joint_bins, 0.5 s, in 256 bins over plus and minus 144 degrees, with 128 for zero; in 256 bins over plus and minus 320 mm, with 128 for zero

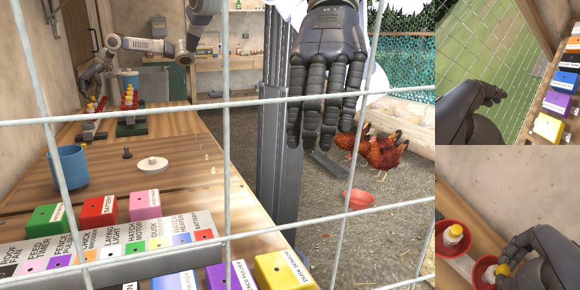R joints 85 51 -73 82 55 -61 -10, 491 -478 978, 0 0 -100, 100 -5 0, 10, tips 16 35 124, 24 60 125, 6 59 125, -10 43 56, -22 42 51. L joints 100 45 -48 109 38 -96 10, 322 551 1110, 0 0 -100, -77 -64 0, 96, tips 15 12 123, 21 -106 124, 4 -106 125, -13 -107 122, -28 -104 102. Torso joints 705. Base. Camera 578 801 1221, -43 -82 -38, -88 47 -2

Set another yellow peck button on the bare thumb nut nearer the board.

128 127 128 128 128 129 127 0 128 128 128 128 128 128 128 128 128 128 128 128 128 128 128 128 128 128 128 128 128 128 255 128 128 128 128 128 128 128 128 128 128 128 128 128 128 128 128 128 128 128
